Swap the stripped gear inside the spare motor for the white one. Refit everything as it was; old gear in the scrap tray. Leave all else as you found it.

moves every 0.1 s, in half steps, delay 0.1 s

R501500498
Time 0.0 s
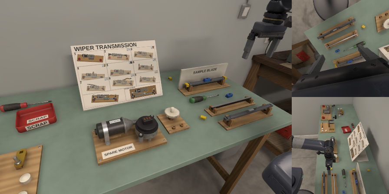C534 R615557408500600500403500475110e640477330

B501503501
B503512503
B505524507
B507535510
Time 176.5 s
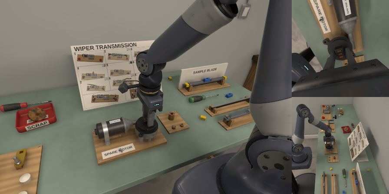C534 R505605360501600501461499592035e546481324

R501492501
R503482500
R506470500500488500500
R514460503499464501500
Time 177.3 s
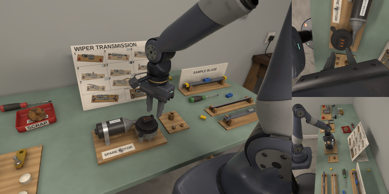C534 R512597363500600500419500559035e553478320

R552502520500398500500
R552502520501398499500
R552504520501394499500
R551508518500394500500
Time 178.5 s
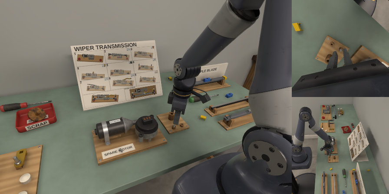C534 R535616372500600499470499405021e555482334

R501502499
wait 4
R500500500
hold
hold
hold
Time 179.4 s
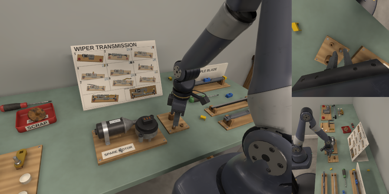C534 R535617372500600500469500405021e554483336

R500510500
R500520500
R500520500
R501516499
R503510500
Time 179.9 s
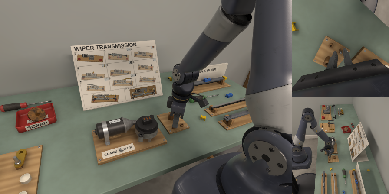C534 R535620372500600500469500405021e552485339

R503506500
hold
hold
R501500499500500500480
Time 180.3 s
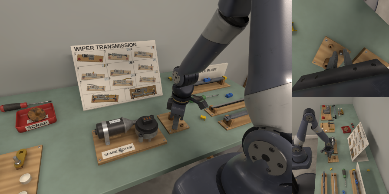C534 R535622372500600500469500405021e552486340

hold
hold
R500498500
hold
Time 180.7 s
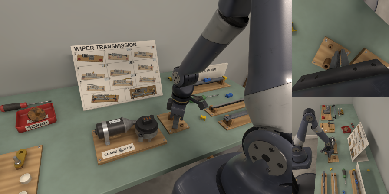C534 R535622372500600500469500405008e551486340

hold
hold
R501494501
R501488501
R503480500
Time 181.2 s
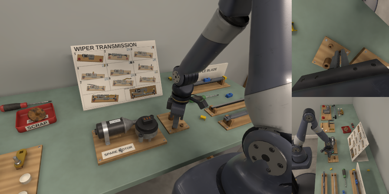C534 R535621372500600499469499405008e552486340

R501470499
R497448494
R493430484
R481426451
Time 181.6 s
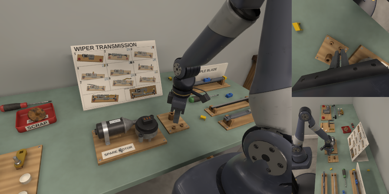C534 R534612371500600500469500405008e555482333

R464434419
R440448414
R420466425
R402484441
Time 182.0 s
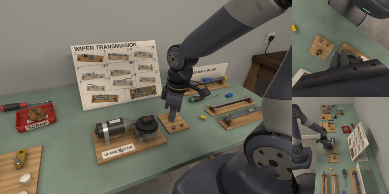C534 R524599355500600501469501405008e561476315

R399498458
R410512473
R430522484
R462528495
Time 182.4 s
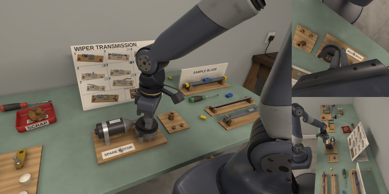C534 R504599347501600500469500405008e553477314

R486530500
R499520501
hold
hold
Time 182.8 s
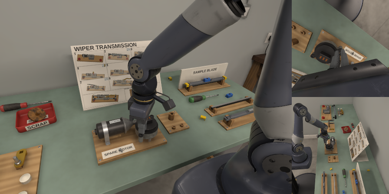C534 R500604347500600500469500405008e546480318

hold
R503504500
R503510500
R501510501
R500508500
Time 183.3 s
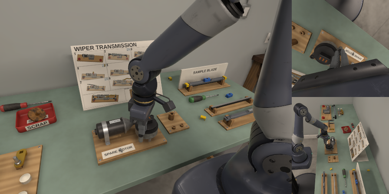C534 R500605347500600500469500405008e545480318

R501506499
R503504500
R503502500
hold
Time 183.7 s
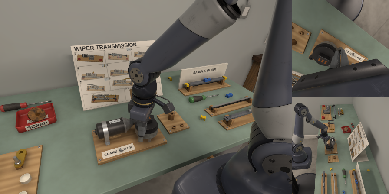C534 R500607347500600500469500405008e544481319

hold
hold
R501502501
R501506501
R500506500
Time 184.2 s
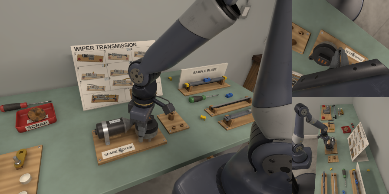C534 R500607347500600500469500405008e544481319

R501504499
R503502500
hold
hold
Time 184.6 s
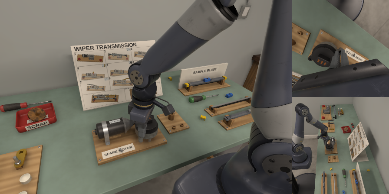C534 R500608347500600500469500405008e543481320

R501500499
R501502499500500500510
R503500500500500500505
hold
hold
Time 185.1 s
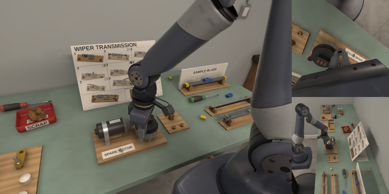C534 R500609347500600500469500405013e543481320

hold
R500496500
R500492500
R503484500
R499478499500502500500
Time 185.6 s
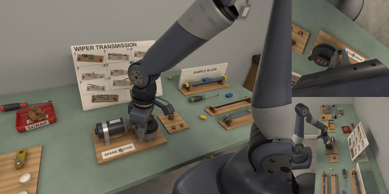C534 R500608347500600500469500405013e543481320

R476476495500512500500
R449480490500526500509
R427496484500548500500
R420516483500564500500
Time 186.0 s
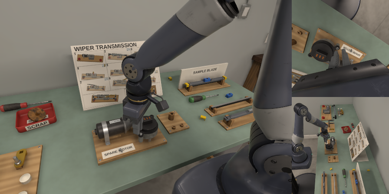C534 R494603345500600500460500408015e543481318

R439542486500550500500
R465562492501526501500
R484562498500510503500
R494546500
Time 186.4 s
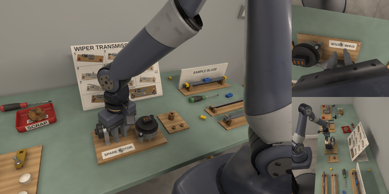C534 R481612342501600500431501428022e530487320

R500524500500500500500
hold
hold
hold
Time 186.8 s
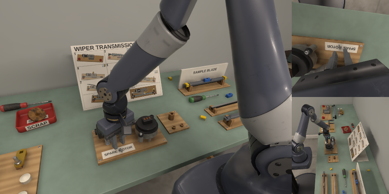C534 R480618342501600500430501428022e525490322

hold
R503514500500502500500
R503528500499504501500
R503528500
R503518500
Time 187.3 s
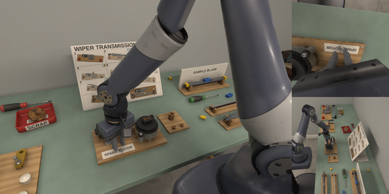C534 R480621342500600500429500429022e523492323

R503508500
hold
R500504500500500500497
hold
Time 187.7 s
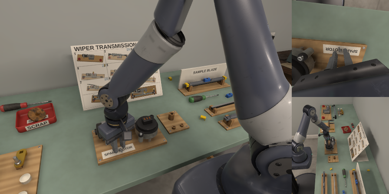C534 R480623342500600500429500430022e522493324

R503504500500500500497
hold
R503504500500500500497
hold
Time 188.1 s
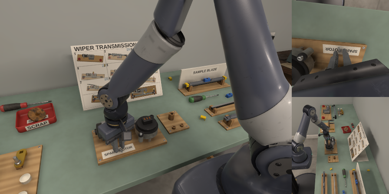C534 R480623342500600500429500430017e522493324

R503504500500500500497
hold
R501504501500500500497
hold
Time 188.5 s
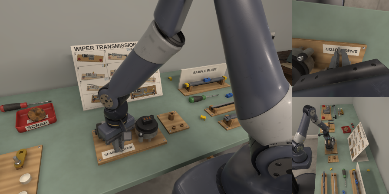C534 R480623342500600500429500430011e522493324

hold
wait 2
R503504500500500500496
hold
hold
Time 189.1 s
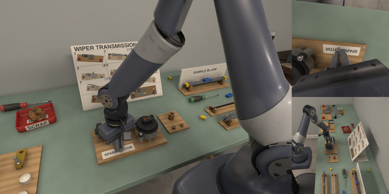C534 R480623342500600500429500430008e522493324

R503500500500500500508
R503494500
R503484500
R501472501
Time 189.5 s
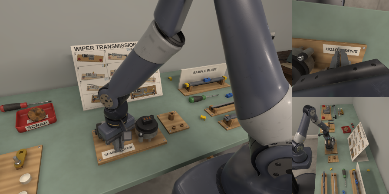C534 R480623342500600500429500430008e522493324

R503450503500494500500
R507428504500482500500
R518420516500448500500
R526422527500416500500
